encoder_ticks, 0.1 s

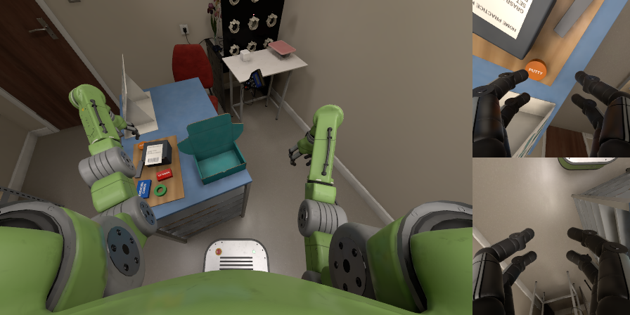R joints 13 -21 87 48 63 -151 -40, 475 -284 971, 0 0 -100, 0 100 0, 43, tips 18 -30 146, 18 30 146, -18 30 146, -18 -30 146. L joints 33 36 43 23 39 -118 -41, 590 535 972, 9 8 -99, -68 73 -1, 62, tips 18 39 147, 18 -39 147, -18 -39 146, -18 39 147. Torso joints 738. Base. Head 0 57. Camera 104 6 1571, 54 0 -84, 0 -100 0
2195,1811,3035,2598,2766,325,1591,43,18,-30,146,18,30,146,-18,30,146,-18,-30,146,2424,2460,2542,2311,2488,709,1584,62,18,39,147,18,-39,147,-18,-39,146,-18,39,147,738,0,0,2048,2049,2699

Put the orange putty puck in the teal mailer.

2199,1810,3035,2600,2768,324,1588,43,18,-29,146,18,29,146,-18,29,146,-18,-30,146,2422,2449,2554,2315,2491,703,1589,62,18,39,147,18,-39,147,-18,-39,147,-18,39,147,738,8,27,2011,2049,2699
